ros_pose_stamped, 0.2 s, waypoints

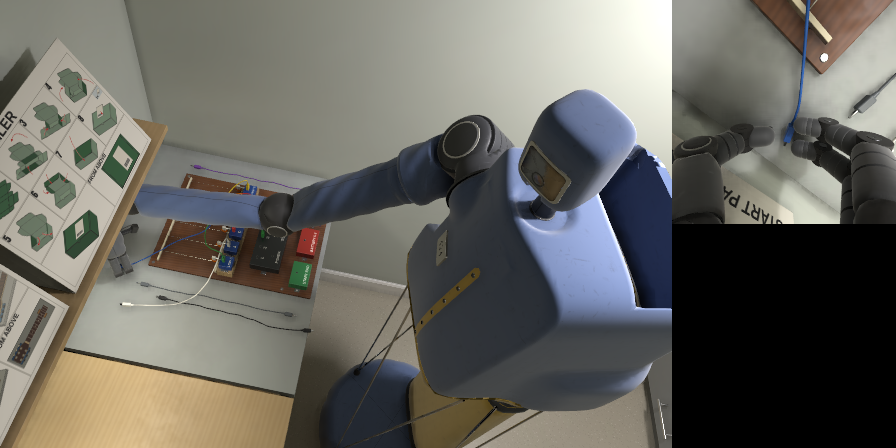R 964 -361 18, 0 0 -100, -45 89 0, 20, tips 0 -22 159, 15 20 160, -15 20 160. Base. Camera 511 478 1557, -13 -54 -83, -99 5 12
pose: {position: {x: 0.9645, y: -0.3615, z: 0.0176}, orientation: {x: 0.230, y: -0.973, z: 0.000, w: 0.002}}
gripper: {position: 0.0196}
thumb: {thumb_x: 0.0000, thumb_y: -0.0220, thumb_z: 0.1587}
index: {index_x: 0.0152, index_y: 0.0204, index_z: 0.1603}
middle: {middle_x: -0.0152, middle_y: 0.0197, middle_z: 0.1602}
base: {forward: 0.0000, left: 0.0000, turn_left: 0.000}

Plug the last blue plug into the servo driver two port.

pose: {position: {x: 0.9615, y: -0.3637, z: 0.0154}, orientation: {x: 0.247, y: -0.969, z: -0.001, w: 0.003}}
gripper: {position: 0.0190}
thumb: {thumb_x: 0.0000, thumb_y: -0.0221, thumb_z: 0.1586}
index: {index_x: 0.0152, index_y: 0.0209, index_z: 0.1597}
middle: {middle_x: -0.0152, middle_y: 0.0195, middle_z: 0.1602}
